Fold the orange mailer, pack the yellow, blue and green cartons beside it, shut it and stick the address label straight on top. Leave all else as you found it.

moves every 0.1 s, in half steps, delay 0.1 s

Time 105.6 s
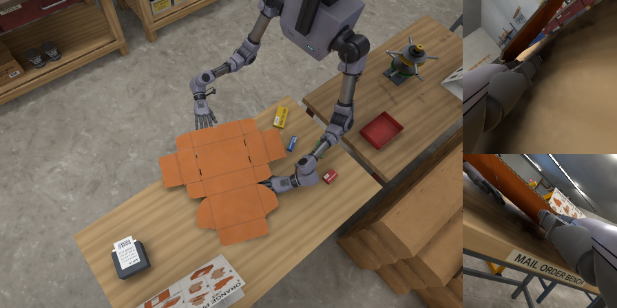C564 R479850456511585448516447417029t556604575i530643597m505652605r480642601l456620588e529813550 L558860375460591494590541515029t555396575i530357597m505347602r480355597l456381589e643809445

R497586509m500503495
R498574507m500504495
R498556507m500503496
R492538523m500502498
R485522540m500502497
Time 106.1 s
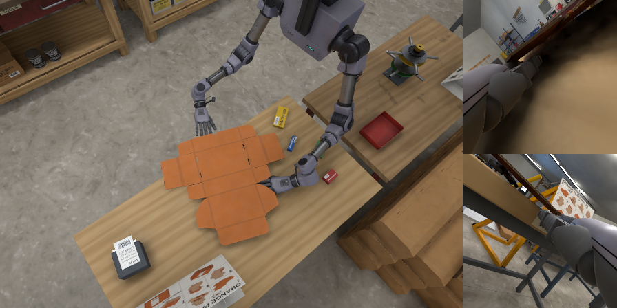C564 R477868459510585448516447417030t556604575i530643597m505653603r480642601l456620588e525812550 L557860375460591493590541515029t555396575i530357597m505347602r480355597l456381589e643809445

R481502554m500502497
R482480551
R495452525500498500500m500499501
R509436489502496499500
R528448454506490500500
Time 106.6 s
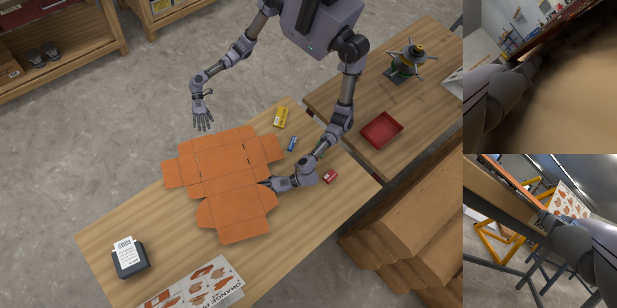C564 R475860467511585449517448417030t556604575i530643597m505654601r480642601l456620588e525813559 L557860376460591494590541515029t555396575i530357597m505347602r480355597l456381589e643809445

R541466429508484500500
R547476421508484500500r500499500l500499501 Lm500500499
R548480423510484499500r500503496l500502497
R550480422510482499500 Lm500499499
R548480423509482502500
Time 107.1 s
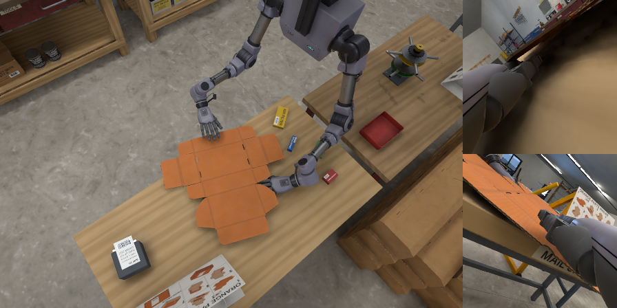C564 R487854450518589458529454416030t556604575i530643597m505653602r480640603l456619589e529811542 L557860375460591493590541515029t555396575i530357597m505347602r480355597l456381589e643809445

R547480421509484502500
R548480423510484499500
R548480425510484499500
R544482430508484500500
R525488459
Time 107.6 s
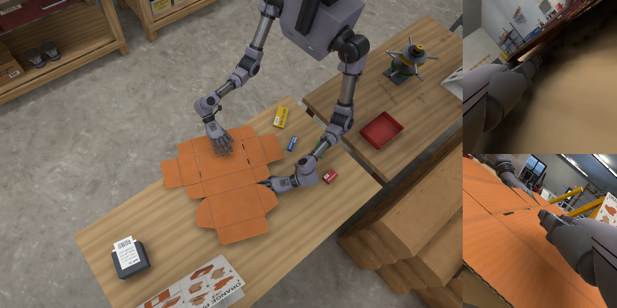C564 R501848427524592470543462418030t556604575i530643597m505653602r480642601l456620588e531799516 L557860375460591493590541515029t555396575i530357597m505346602r480355597l456381589e643809445

hold
hold
R499502502500500500500
R499500498
hold
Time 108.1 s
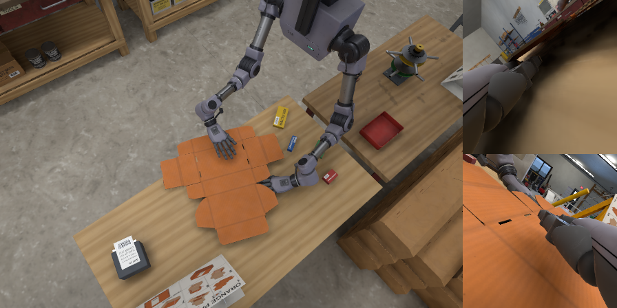C564 R502848425525592471544462419030t556604575i530643597m505653602r480642601l456620588e531798515 L557860375460591493590541515029t555396575i530357597m505346602r480355597l456381589e643809445

hold
Lm500501500
hold
R498500501
Lm500501501
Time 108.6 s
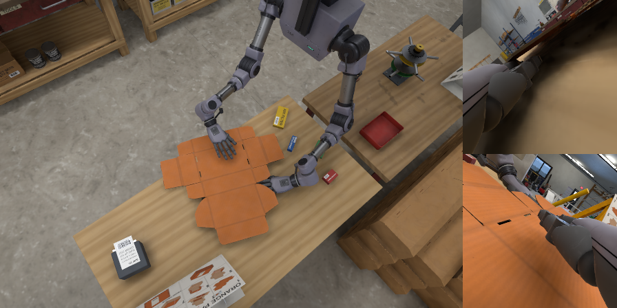C564 R502847425525592471544462419030t556604575i530643597m505653602r480642601l456620588e531798515 L557860375460591493590541515029t555396575i530357597m505348602r480355597l456381589e643809445

Rl500499501
Rr500499500l500502497 Lm500501502
Rr500503496
R501512496500502500500
R501532489500506500500 Lm500498498
R502542487500508500500
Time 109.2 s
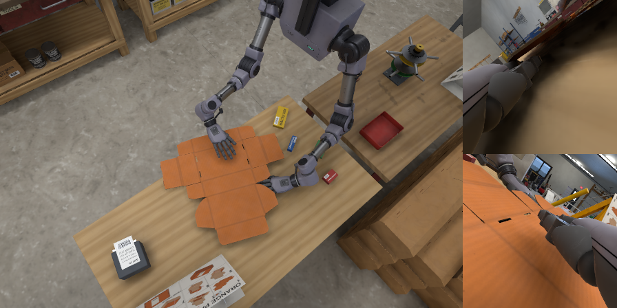C564 R502850425524592470543462418030t556604575i530643597m505653602r480641602l456620589e531798514 L557860375460591493590541515028t555396575i530357597m505349604r480355597l456381589e643809445

R502544487501508502500 Lm500498497
R501540489503506503500
R499536496507502504500 Lm500499499
R499534502512500505500 Li500499499m500499500
R500538506514500504500r500500499
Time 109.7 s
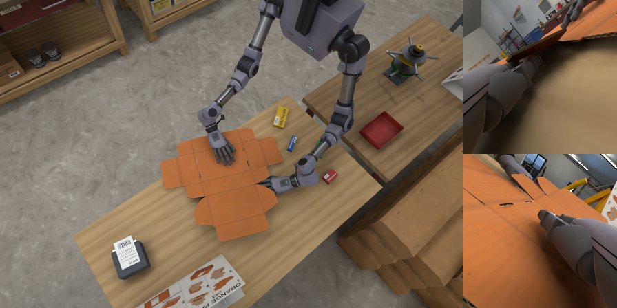C564 R502859422521593470540464416030t556604575i530643597m505654601r480645597l456621587e529795512 L557860375460592494590540515029t555396575i530358598m505347602r480355597l456381589e643809445

R500536508514500504500l501498502 L500496500m500499499
Ri500499501m500496505r500496504l500500499
Rm500495506r501495504l501497503 Li500497497m500499498
Ri500497504r501495505l500499500 Lm500500499
R505526511518502499500i499496505m500494507r501495504l501497503 Lm500500499
